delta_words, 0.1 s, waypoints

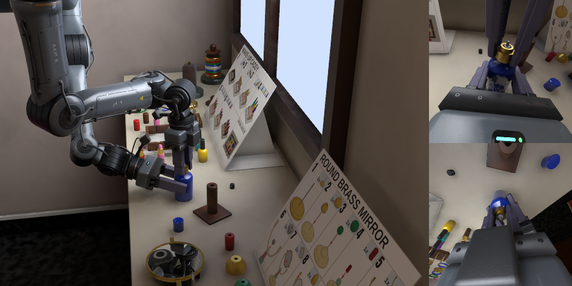R -89 702 1244, 0 100 -1, -50 0 -86, 26. L -89 749 1244, 96 25 -15, -15 1 -99, 50. Base. Camera 799, 0 45 89, 100 1 0

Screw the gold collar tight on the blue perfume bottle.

R right 0 cw 10 open 10 L right 1 tipnear 1 tipleft 1 close 10 B500500500
